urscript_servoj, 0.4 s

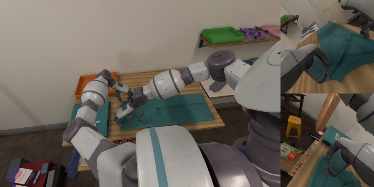R joints 100 0 -115 85 86 -28 -4, 542 328 833, 1 -1 -100, -1 100 -1, 38, tips 21 29 153, 30 87 154, 6 87 155. L joints 64 40 -43 64 90 -83 -82, 757 332 836, 0 2 -100, 0 100 2, 38, tips 22 -29 153, 30 -87 155, 6 -87 154. Torso joints 518. Base. Camera -22 224 1660, 71 -2 -71, -9 -99 -6
servoj([1.7389, 0.0060, -2.0082, 1.4890, 1.5012, -0.4869, -0.0757]) # right
rq_move(174) # right
set_thumb([0.021, 0.029, 0.153]) # right
set_index([0.030, 0.087, 0.154]) # right
set_middle([0.006, 0.087, 0.155]) # right
servoj([1.1216, 0.6969, -0.7502, 1.1227, 1.5795, -1.4439, -1.4249]) # left
rq_move(173) # left
set_thumb([0.022, -0.029, 0.153]) # left
set_index([0.030, -0.087, 0.155]) # left
set_middle([0.006, -0.087, 0.154]) # left
set_torso([0.518])
set_base([0.000, 0.000, 0.0000])

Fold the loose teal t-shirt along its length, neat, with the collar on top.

servoj([1.7080, -0.0055, -2.0227, 1.4535, 1.5098, -0.4701, -0.1139]) # right
set_index([0.029, 0.087, 0.154]) # right
set_middle([0.006, 0.087, 0.154]) # right
servoj([1.1112, 0.6769, -0.7568, 1.0852, 1.5702, -1.4209, -1.4561]) # left
rq_move(172) # left
set_thumb([0.022, -0.028, 0.153]) # left
